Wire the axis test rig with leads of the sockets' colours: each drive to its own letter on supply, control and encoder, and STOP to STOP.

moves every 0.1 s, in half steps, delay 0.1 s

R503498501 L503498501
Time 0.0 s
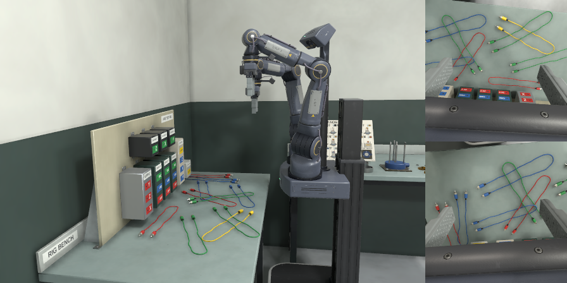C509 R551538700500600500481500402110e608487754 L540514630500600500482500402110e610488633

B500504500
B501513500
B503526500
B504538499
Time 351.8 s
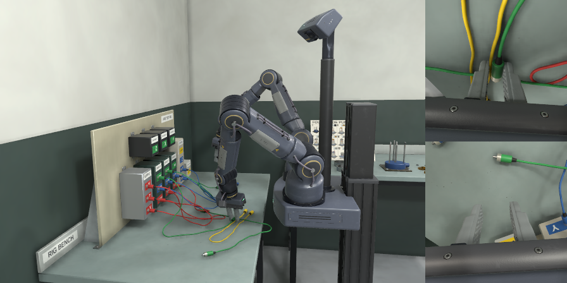C509 R504605724483598512441500419035e572498696 L520641603516593532410500544017e517523538

hold
L502500499
hold
hold
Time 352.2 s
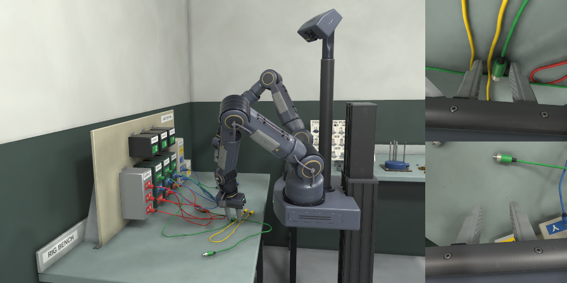C509 R504605724483598512441500419035e572498696 L520641603516593532410500544034e517523538

L501490496
L496464487
L492440480
L490434476
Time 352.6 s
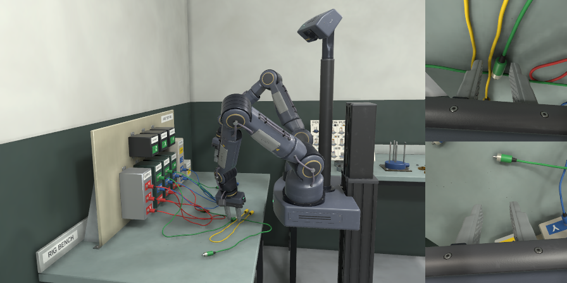C509 R504605724483598512441500419035e572498696 L519636601516593532410500544034e523519533

L492448482
L495470491
L499490498
hold
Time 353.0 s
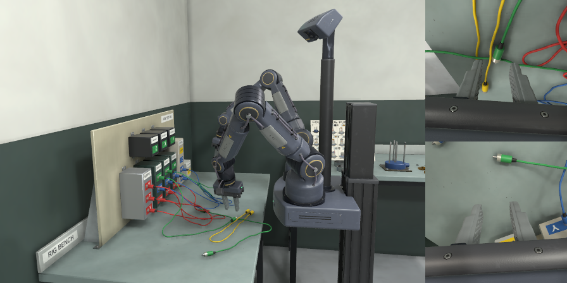C509 R504605724483598512441500419035e572498696 L517627598516593532410500544034e529516529

L502500499
hold
hold
L502500499
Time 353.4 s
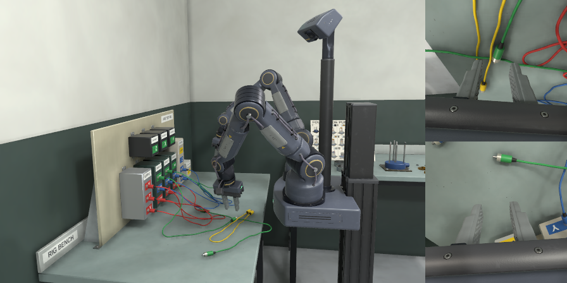C509 R504605724483598512441500419035e572498696 L517627598516593532410500544034e529516529

hold
hold
hold
hold
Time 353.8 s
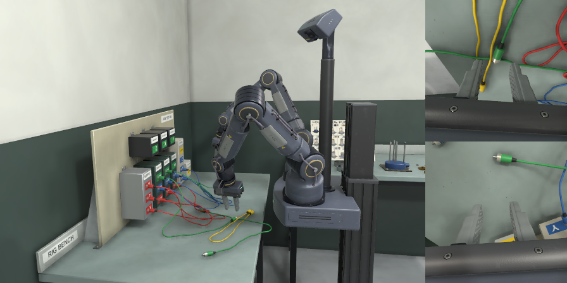C509 R504605724483598512441500419035e572498696 L517628598516593532410500544034e529516529

hold
hold
L484514484501514502483
L470532470501526502500
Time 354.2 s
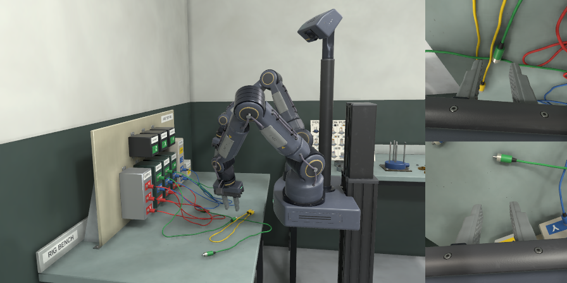C509 R504605724483598512441500419035e572498696 L517628598516593532410500544034e529516529

L473544475500524500500
L486546490500516500500
L499542504
L507538508
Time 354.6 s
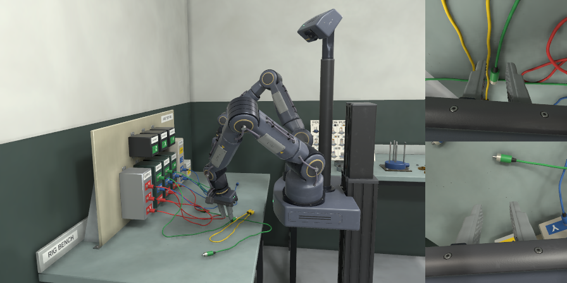C509 R504605724483598512441500419035e572498696 L512636594521593530418500558018e522525526

L506522506
hold
L503504501500500500483
hold
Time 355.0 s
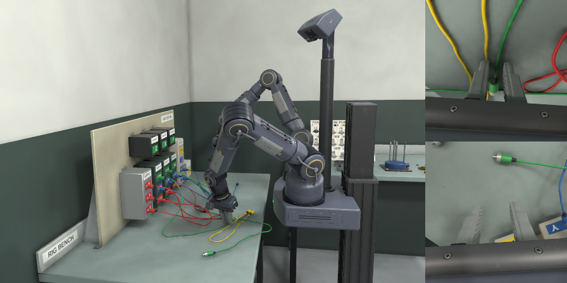C509 R504605724483598512441500419035e572498696 L513641595521593529419500558017e519528528

hold
hold
L501502502
hold
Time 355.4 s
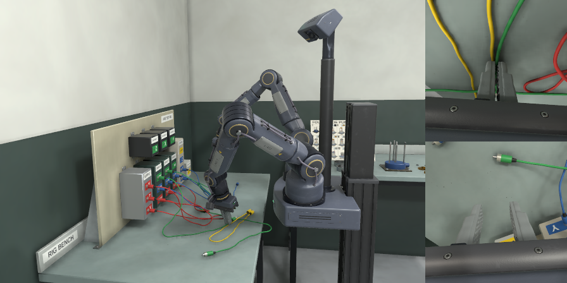C509 R504605724483598512441500419035e572498696 L513641595521593529419500558003e519528528

hold
hold
L481498493
L464494484
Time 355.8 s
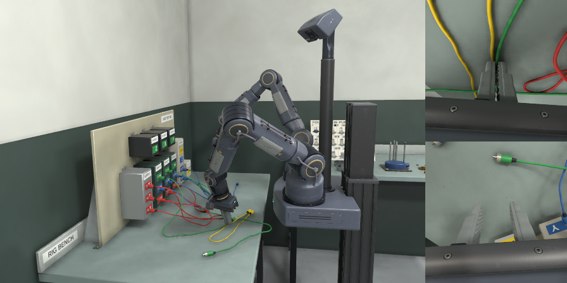C509 R504605724483598512441500419035e572498696 L513641595521593529419500558003e519529528

L458498480
L465502482501500502526
L479502488
L492500496
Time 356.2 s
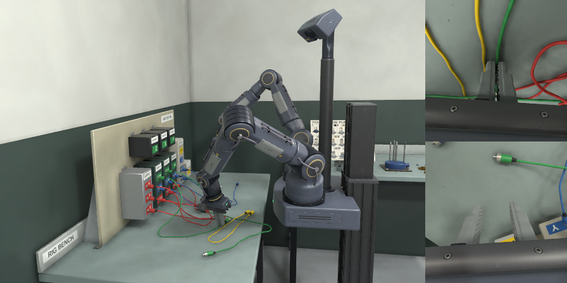C509 R504605724483598512441500419035e572498696 L504641591521593530419499558002e519531525

hold
hold
hold
L502494499500500500506
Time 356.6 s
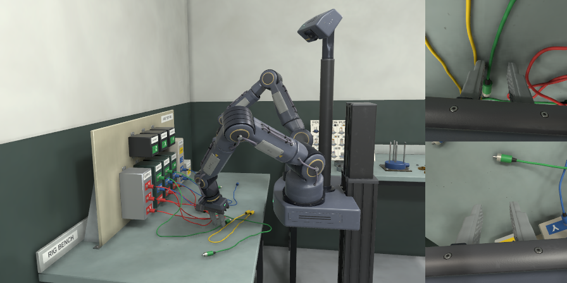C509 R504605724483598512441500419035e572498696 L504641591521593530419499558028e519531525

L498466494
L498436492
L509434510
L524450530
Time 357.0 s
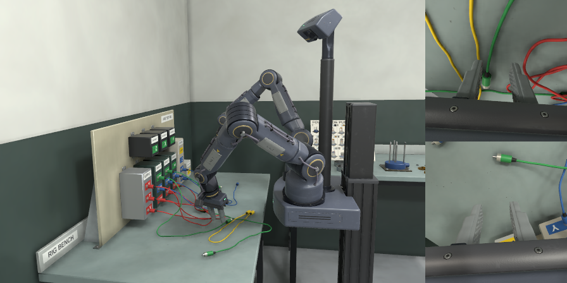C509 R504605724483598512441500419035e572498696 L503634590520593530419499558034e523527524

L520472525
L509490508
hold
hold
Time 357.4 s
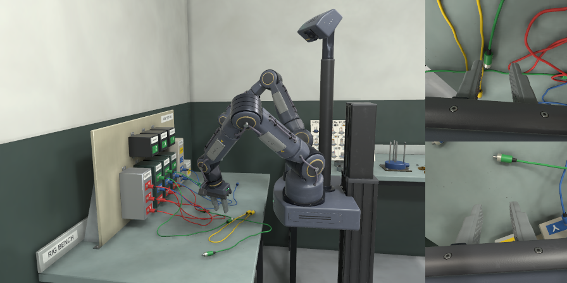C509 R504605724483598512441500419035e572498696 L506627594521593529419499558034e526522526

hold
hold
hold
hold
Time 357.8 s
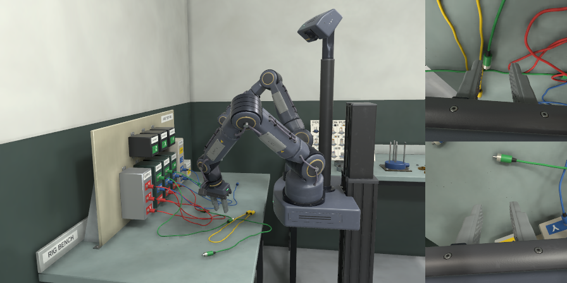C509 R504605724483598512441500419035e572498696 L506627594521593530419499558034e526522526

hold
hold
hold
hold
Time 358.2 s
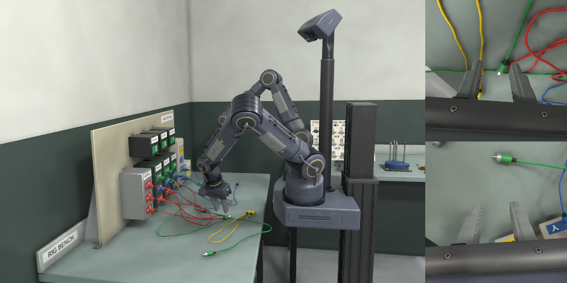C509 R504605724483598512441500419035e572498696 L506627594521593530419499558034e526522526

hold
hold
hold
hold
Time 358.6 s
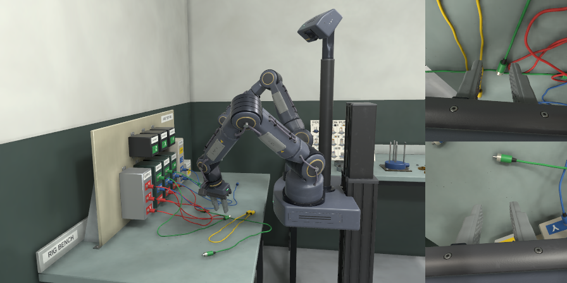C509 R504605724483598512441500419035e572498696 L506627594521593530419499558034e526522526

hold
hold
hold
L504498520498514501500
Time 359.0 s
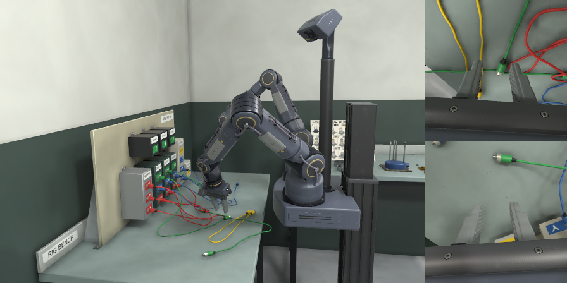C509 R504605724483598512441500419035e572498696 L506627594521593530419499558034e526522526

L506498540498526501500
L506500546500530500500
L506500538500526500500
L505498522500516500500
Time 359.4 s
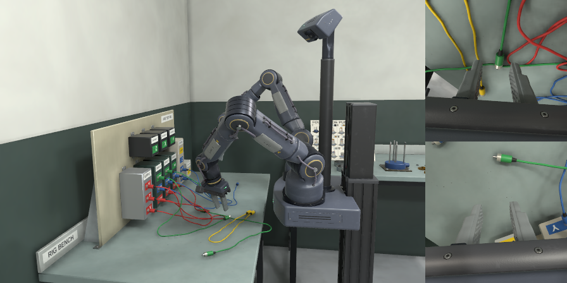C509 R504605724483598512441500419035e572498696 L507628602525593525430500572034e519525532

L502498508500506500500
hold
hold
L508520504500494500492
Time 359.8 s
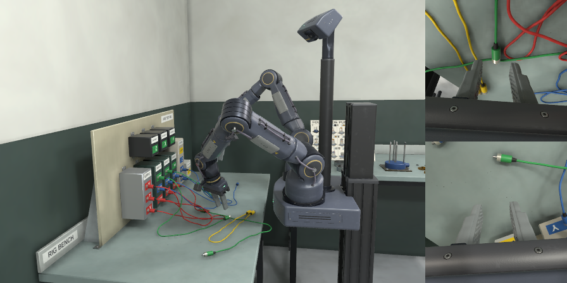C509 R504605724483598512441500419035e572498696 L507627604527593524434500575034e518526533

L513542508500488500500
L516548512500490500500
L514542510500494500500
L514540510
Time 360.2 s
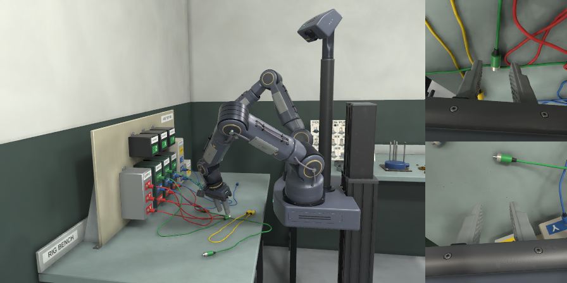C509 R504605724483598512441500419035e572498696 L509634605526593525430500571034e515529535

L511532507
L508518504
hold
L504502499500500500474
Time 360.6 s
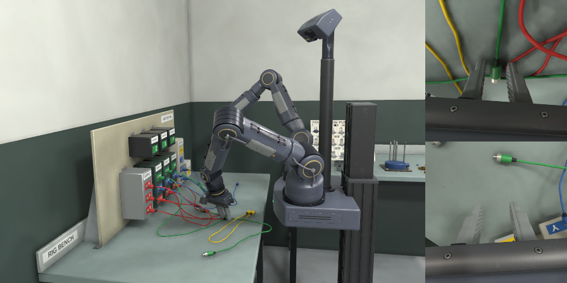C509 R504605724483598512441500419035e572498696 L511641607525593525429500570026e512532538

hold
L504502499
hold
hold
hold
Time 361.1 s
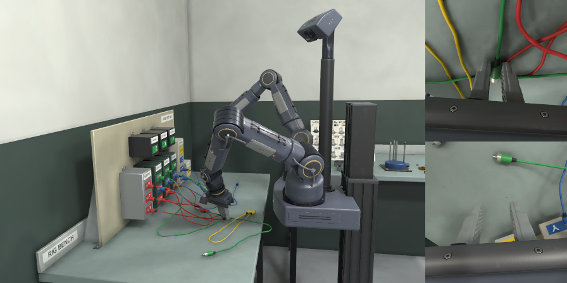C509 R504605724483598512441500419035e572498696 L511641607525593526429500570013e512532538

L503470497499486498500
L501434497499470496500
L495402497497452497500
L493388498496440495500
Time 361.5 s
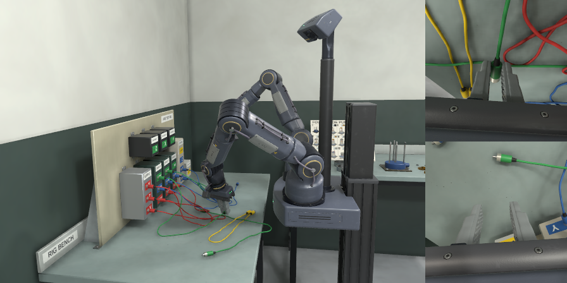C509 R504605724483598512441500419035e572498696 L511632607522593529419501558013e516526536

L485384500498432492500
L473386508500428492500
L453398523500430492500
L432410536500432494500e526472521
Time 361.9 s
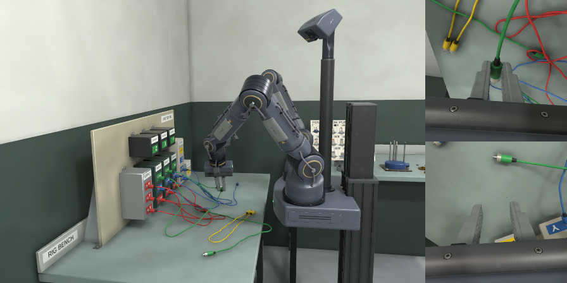C509 R504605724483598512441500419035e572498696 L504605609508593535400507503013e537506536

L418424546502438493500e499488530
L412436553503444495500e481496541
L410438560503442495500
L414438560503440495500
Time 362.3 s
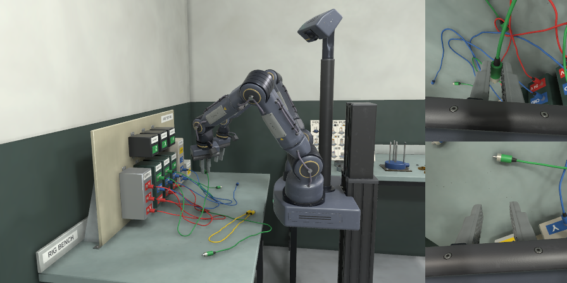C509 R504605724483598512441500419035e572498696 L487591619497593537407511465013e536504541

L425434563503436497500
L434426565505428496500
L455424562505428496500
L465428557507428496500
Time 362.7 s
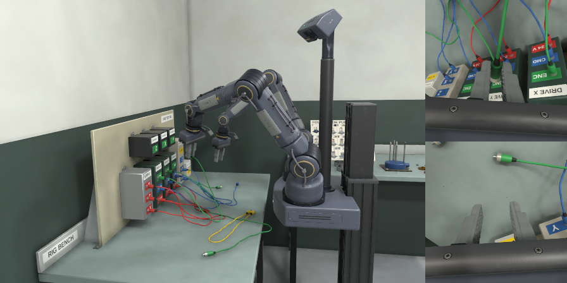C509 R504605724483598512441500419035e572498696 L471577633483592534436516425013e533503554

L460448548506436498500
L447470538506448498500
L441492527504462499500
L442504516503474501500
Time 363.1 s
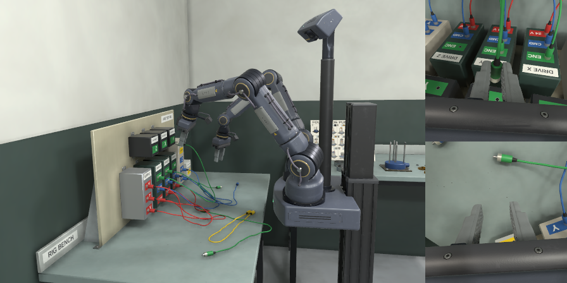C509 R504605724483598512441500419035e572498696 L461567643471592527474520406013e533502569

L466506506503488501500
L491502499
hold
hold
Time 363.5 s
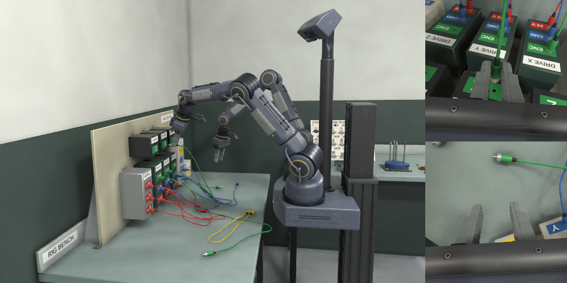C509 R504605724483598512441500419035e572498696 L455568644469591526481521404013e529505574

hold
hold
hold
L501498497
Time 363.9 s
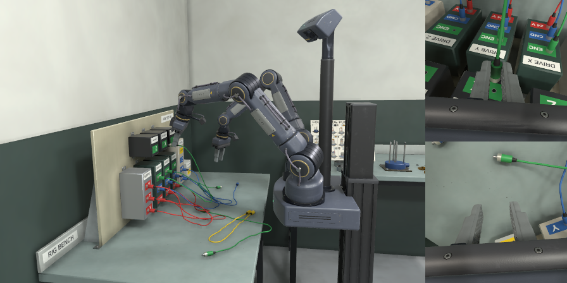C509 R504605724483598512441500419035e572498696 L455568644469591526481521404013e529505574

hold
hold
hold
hold
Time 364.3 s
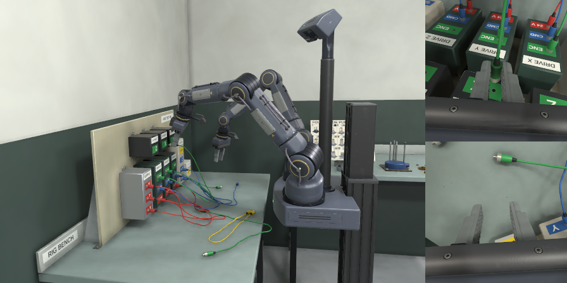C509 R504605724483598512441500419035e572498696 L455568644469591526481521404013e529505574

hold
hold
L487496500
L475494501499500498500
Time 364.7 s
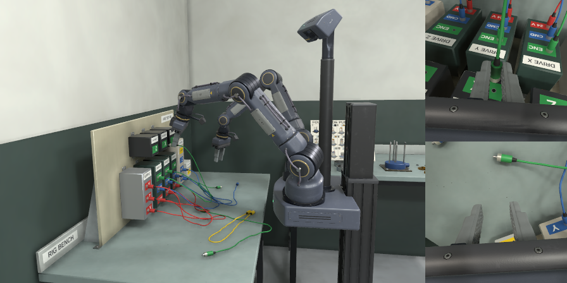C509 R504605724483598512441500419035e572498696 L455568644469591526481521404013e529505574

L471496503
L478498503
L482498502
L482498502
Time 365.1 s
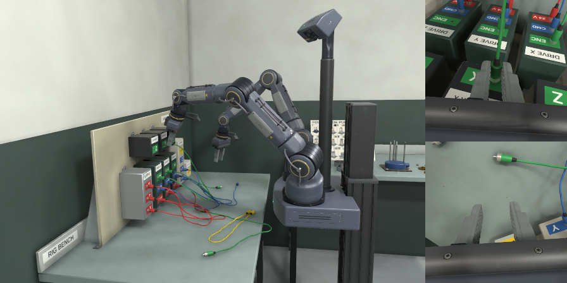C509 R504605724483598512441500419035e572498696 L449568645470592525481521404013e525509578

L478498503
L475498501
L480498502
L484496501
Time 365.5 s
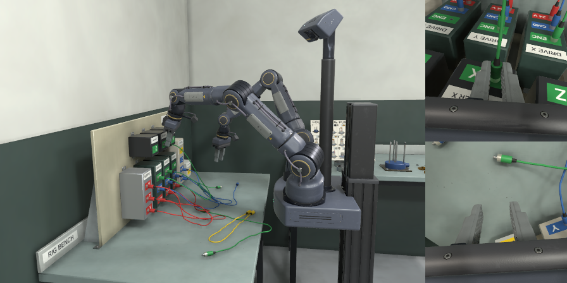C509 R505605724483598512441500419035e572498696 L447568646472593525481520404013e523512579

L491496499
L501496497
hold
L501496497
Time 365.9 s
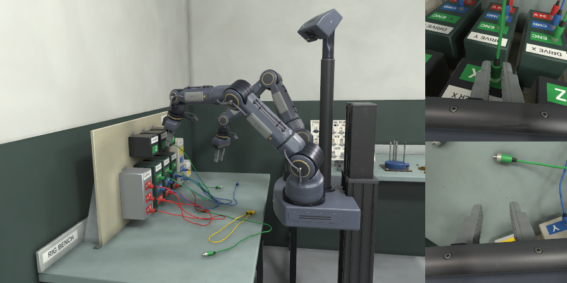C509 R504605724483598512441500419035e572498696 L447568646471592525481521404013e523511579

L501496497
hold
L501496497501500502521
hold
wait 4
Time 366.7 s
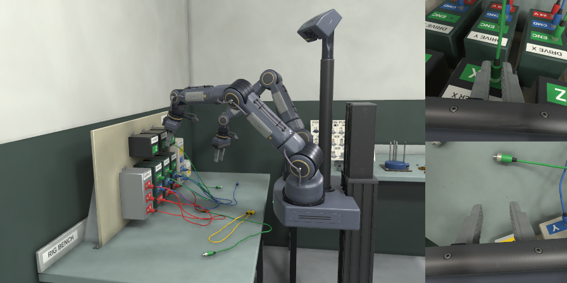C509 R504605724483598512441500419035e572498696 L447568646470592526481521404013e524510578

hold
hold
L506496498
L522476489499504498500
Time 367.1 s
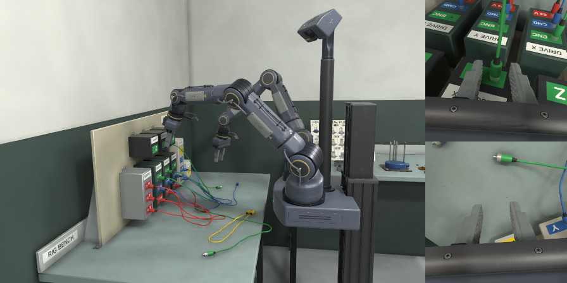C509 R504605724483598512441500419035e572498696 L447568645469592526481521404034e524510578

L544452480497512499486
L573438467497526499500
L596446459495542497500
L603486455493560498500
